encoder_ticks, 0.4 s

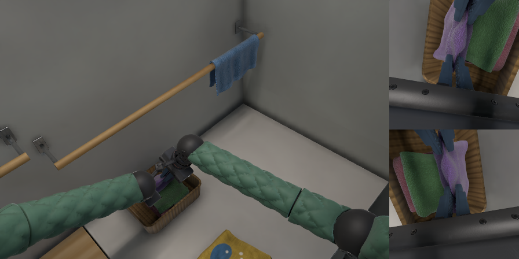R joints 39 -7 -44 63 33 -64 -84, 869 279 116, 27 48 -84, 75 44 49, 7. L joints 76 51 -114 96 35 -42 14, 830 346 115, 54 0 -84, -75 -44 -49, 8. Torso joints 935. Base. Camera 130 243 1037, 71 -9 -70, -21 -97 -10
2488,1972,1542,2764,2421,1323,1087,7,2907,2629,756,3142,2447,1566,2212,8,935,0,0,2048

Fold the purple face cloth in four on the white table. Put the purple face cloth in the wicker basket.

2475,1981,1537,2780,2421,1291,1100,4,2901,2628,753,3151,2474,1569,2211,5,935,0,0,2048
